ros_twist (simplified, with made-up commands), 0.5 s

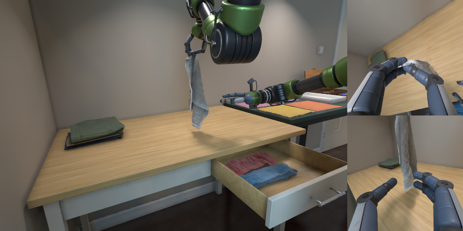R 520 -13 1011, 74 66 -11, 67 -74 0, 34, tips 0 -26 146, 12 25 147, -12 25 147. L 634 95 1226, 71 10 -70, -36 -81 -47, 0, tips 0 4 141, 12 -4 145, -12 -5 144. Base. Camera -201 533 1184, 90 -36 -26, -38 -92 -5

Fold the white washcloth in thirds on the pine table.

right_twist: {linear: {x: 0.000, y: 0.000, z: 0.000}, angular: {x: 0.00, y: 0.00, z: 0.00}}
right_gripper: {position: 0.034}
right_thumb: {thumb_x: 0.000, thumb_y: 0.000, thumb_z: 0.000}
right_index: {index_x: 0.000, index_y: 0.000, index_z: 0.000}
right_middle: {middle_x: 0.000, middle_y: 0.000, middle_z: 0.000}
left_twist: {linear: {x: -0.001, y: 0.005, z: 0.001}, angular: {x: -0.40, y: 0.16, z: 0.41}}
left_gripper: {position: 0.000}
left_thumb: {thumb_x: 0.000, thumb_y: 0.000, thumb_z: 0.000}
left_index: {index_x: 0.000, index_y: 0.000, index_z: 0.000}
left_middle: {middle_x: 0.000, middle_y: 0.000, middle_z: 0.000}
cmd_vel: {linear: {x: 0.000, y: 0.000}, angular: {z: 0.000}}
